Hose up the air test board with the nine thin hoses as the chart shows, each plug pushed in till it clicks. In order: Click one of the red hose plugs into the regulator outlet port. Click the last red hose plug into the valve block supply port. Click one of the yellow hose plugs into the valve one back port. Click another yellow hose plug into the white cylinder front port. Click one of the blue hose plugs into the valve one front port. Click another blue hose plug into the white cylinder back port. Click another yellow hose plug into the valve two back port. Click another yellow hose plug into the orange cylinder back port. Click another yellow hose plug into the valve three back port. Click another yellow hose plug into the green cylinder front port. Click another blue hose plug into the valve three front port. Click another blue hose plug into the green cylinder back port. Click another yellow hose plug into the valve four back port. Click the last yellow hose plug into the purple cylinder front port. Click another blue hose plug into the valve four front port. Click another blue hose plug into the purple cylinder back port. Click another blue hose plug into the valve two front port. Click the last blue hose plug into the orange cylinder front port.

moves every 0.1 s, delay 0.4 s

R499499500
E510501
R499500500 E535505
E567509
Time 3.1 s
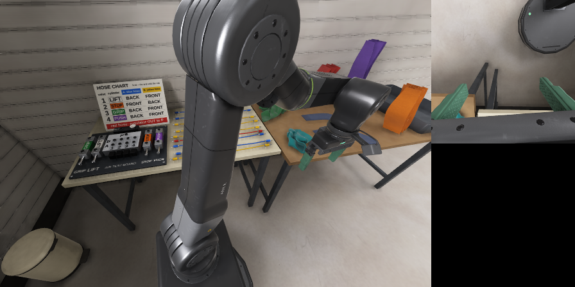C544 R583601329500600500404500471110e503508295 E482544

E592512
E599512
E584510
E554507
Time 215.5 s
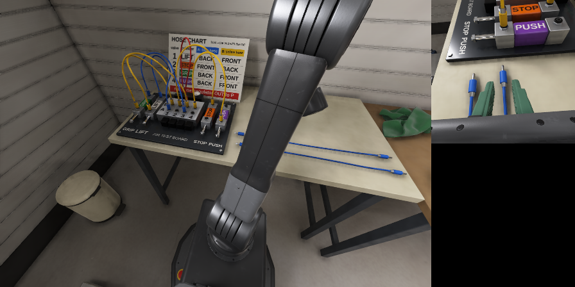C548 R535612371426564518524500597027e532509311 E513548

R496509500
R497506500
R498503500
hold
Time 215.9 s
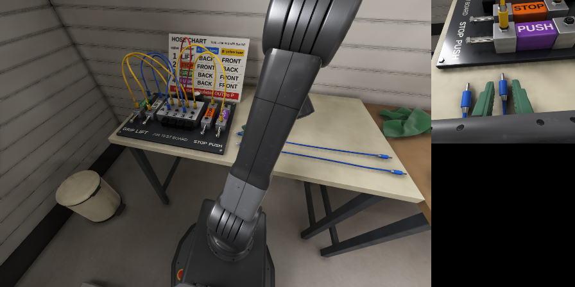C548 R528618372425564518523500597027e532510315 E513548

R500500499
R500500499500500500474
hold
hold
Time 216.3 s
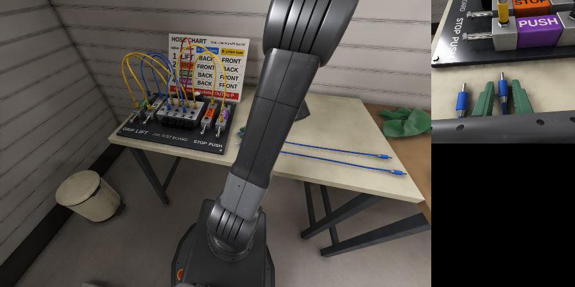C548 R527621373425564518523500597027e532510316 E513548

hold
hold
hold
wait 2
R500493499
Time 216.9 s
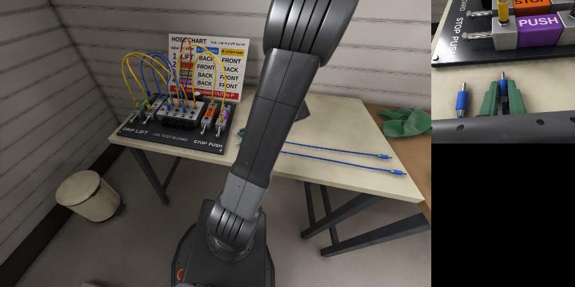C548 R527621373425564518524500597014e532510317 E513548

R499486498500498500500
R498479492499495498500
R497473484498492495500
R492472474498488493500
R488476466497485492500
R482481462497484492500
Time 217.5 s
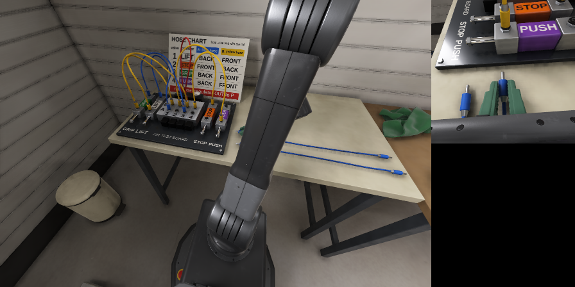C548 R527617372425564516521500598014e531510315 E513548

R476486462498484491500
R470491465498483491500
R465495469498483491500
R461497476500484491500
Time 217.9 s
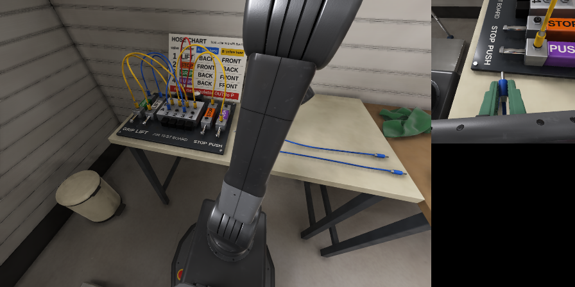C548 R522605358433574498500503600014e519504298 E513548

R459498482501485490500
R459499488502485490500
R459499494503485490500
R461498501504486490500
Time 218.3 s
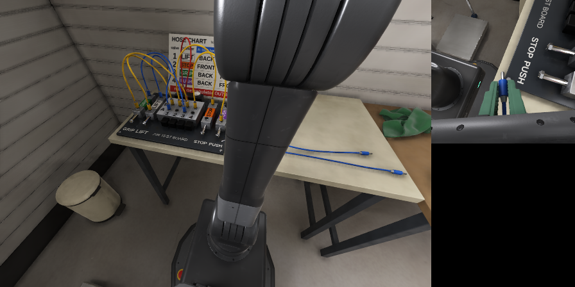C548 R509602345445582482478506597014e513503285 E513548

R464497507505487490500
R468496512507487490500
R471495515508487490500
R476494518508488490500
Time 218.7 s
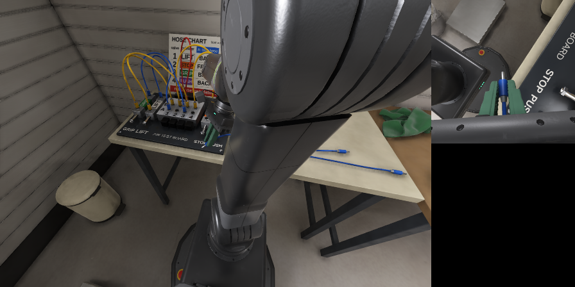C548 R491602341465590475457509590014e514503275 E513548

R480494521509488490500
R485494524510488491500
R489494525511488491500
R492494525512489491500
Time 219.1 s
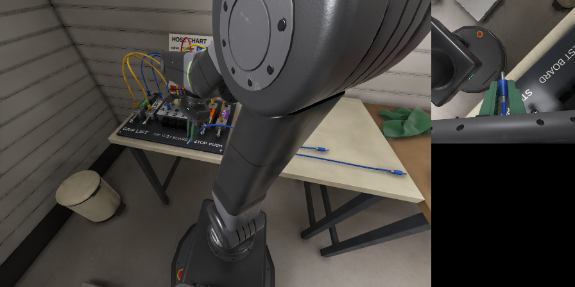C548 R476600348488597480439508579014e514503281 E513548

R495494526512489491500
R498494526512489492500
R500495526513489493500
R502496525514489493500
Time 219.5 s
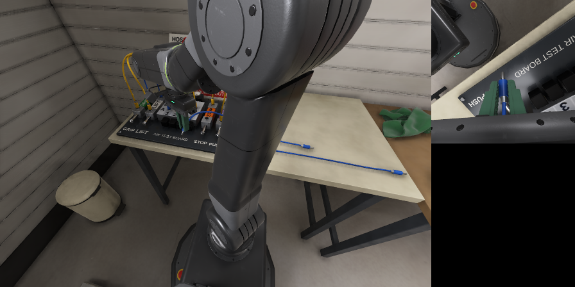C548 R470597359504600496427506568014e509503286 E513548

R504496525514489493500
R505497524514489494500
R505498524514489494500
R505499524515489495500
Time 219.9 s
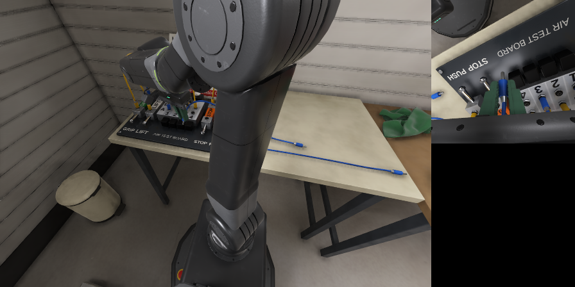C548 R470595370515597516417504555014e507503289 E513548

R505500525515489496500
R506501526515489496500
R506503525514489496500
R504506520511491498500
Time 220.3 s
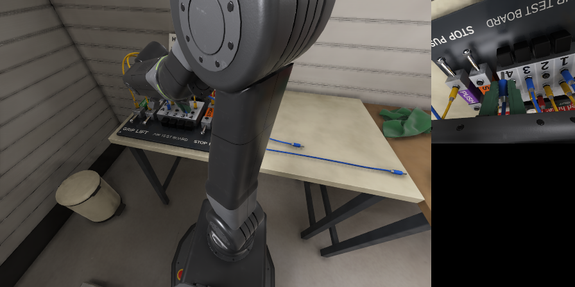C548 R472594381519590539409502541014e507503289 E513548

R503510514508494499500
R502511507505497499500
R501509502
hold
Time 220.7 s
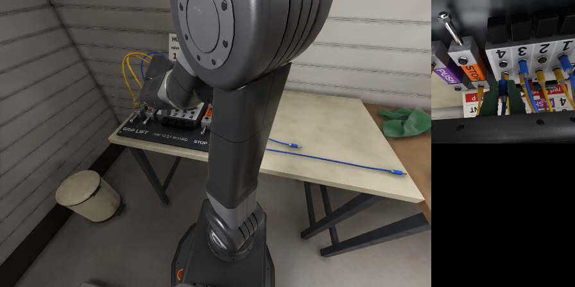C548 R474595391517580558404500528014e506503290 E513548

R501501499
hold
hold
hold
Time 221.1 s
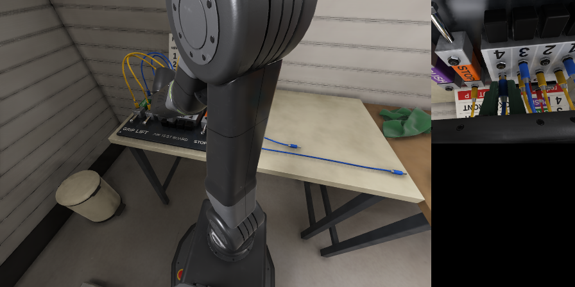C548 R474599394515576563403500524014e505504292 E513548

hold
R501499501
R502499501
hold
hold
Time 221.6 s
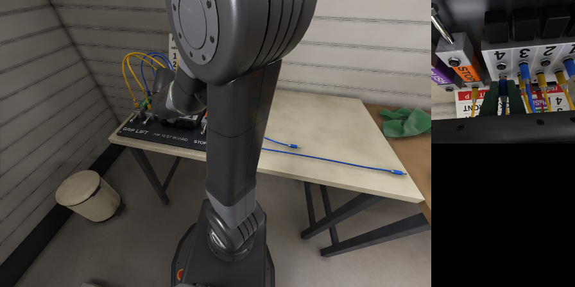C548 R474599394515576563403500524014e504504293 E513548

hold
hold
R500501500
R500504499
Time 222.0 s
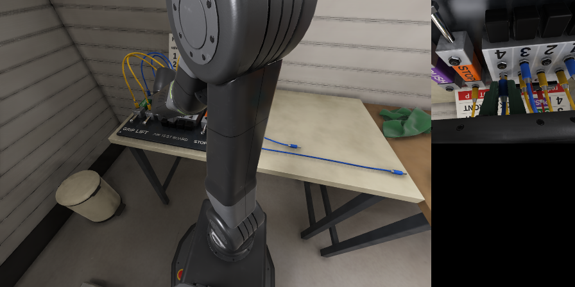C548 R475599394515576563403500524014e505504293 E513548

R500505499
R501505500499500500500
R501506500
R500505499
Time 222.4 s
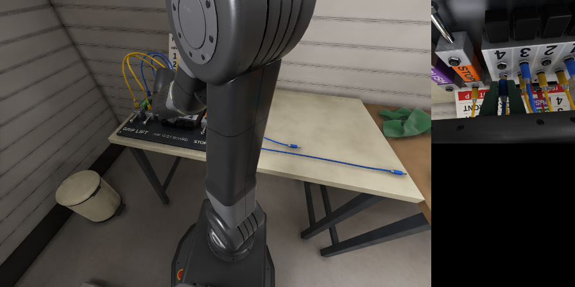C548 R475600394515576563403500524014e504504293 E513548

R500505499
R500506500
R501507500
R501508500
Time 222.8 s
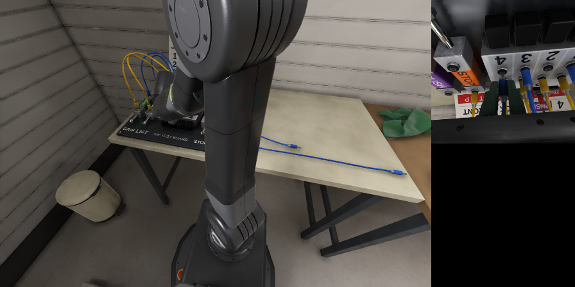C548 R475602394515577562403500524014e503504294 E513548

R500508500499500500500
R500509500
R501511500
R501512501
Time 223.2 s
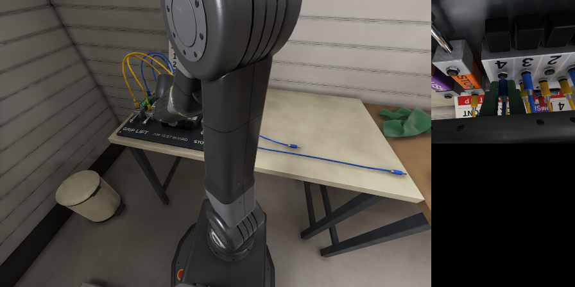C548 R475604394515576563403500524014e502504296 E513548

R501512501
R500500501499500500500
hold
hold
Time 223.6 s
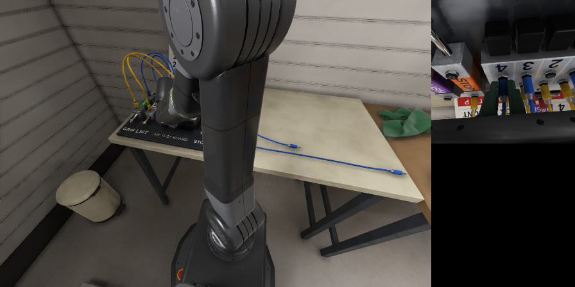C548 R474606394516576563403500524014e502504297 E513548

hold
hold
hold
R500501500499500501513
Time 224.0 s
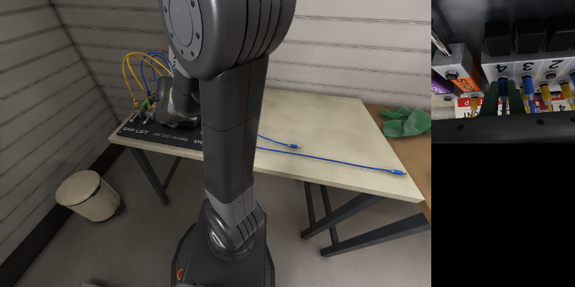C548 R475606394516577562403501524014e502504297 E513548

R500500499
hold
hold
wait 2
R500497496
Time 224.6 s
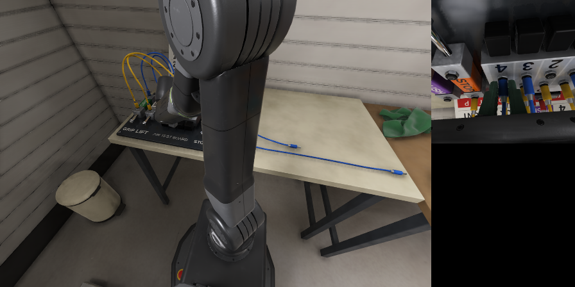C548 R474606394515577562403500524025e502504296 E513548

R499494490499499500500
R496492481497498500500
R495491475494497501500
R496492471490494501500
R498495469486492501500
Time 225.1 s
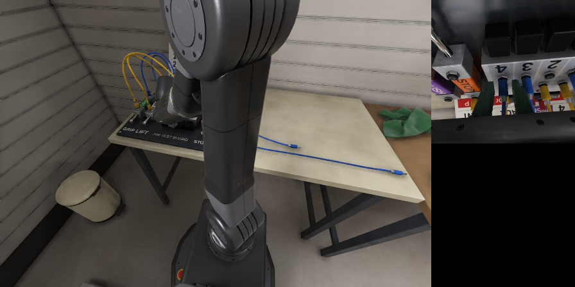C548 R474605393515577562403500524027e502504295 E513548

R503498470484491501500
R508499471484490500500
R513500473484490499500
R517501475483490499500
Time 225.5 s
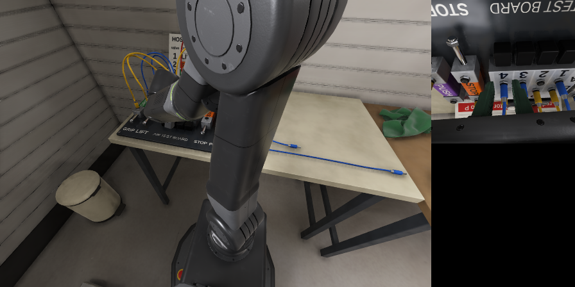C548 R472601380509586551401502515027e510503285 E513548

R519501476484490498500
R522501477484489497500
R525501479484489497500
R526501480485489496500
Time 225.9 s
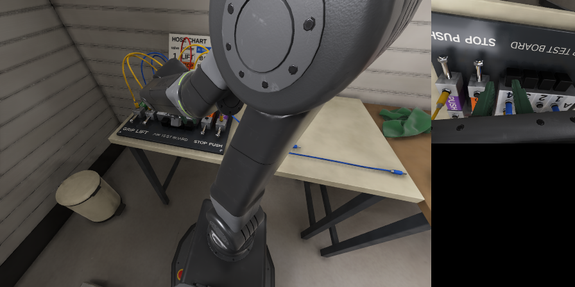C548 R476601369504594533400503501027e515503280 E513548

R528501480486489495500
R531501481486488495500
R533501482486488494500
R534501483487488494500
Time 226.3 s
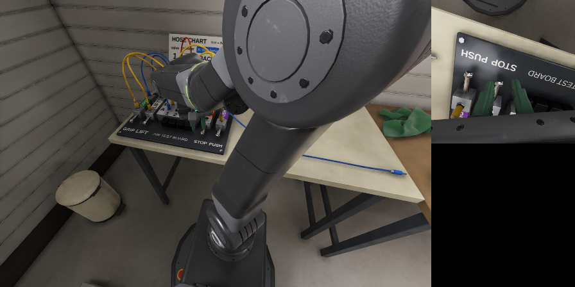C548 R486602359503599510402505483027e517503277 E513548

R536501484488487493500
R538500484488486493500
R540500485489486493500
R543501486489486492500
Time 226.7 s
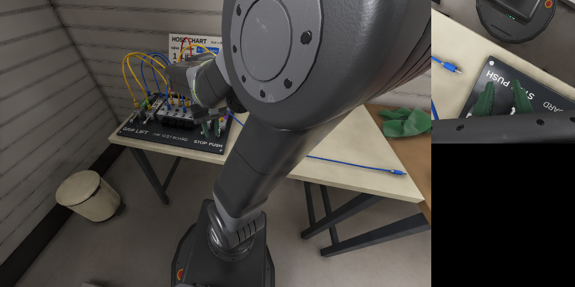C548 R499602350510599491407506464027e516503276 E513548

R545501487490486492500
R546500490491485492500
R548500491491485492500
R550500493491485491500
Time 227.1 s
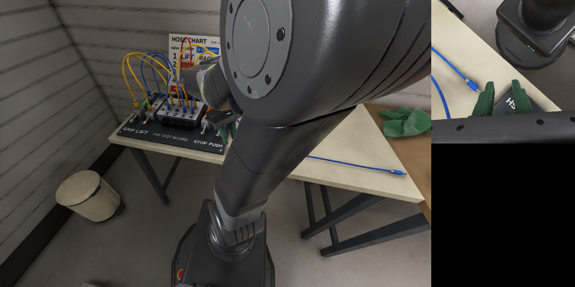C548 R518602342524594476419506442027e515503276 E513548

R551500497492485491500
R552500501492485491500
R551500509493485490500
R547501518493485489500
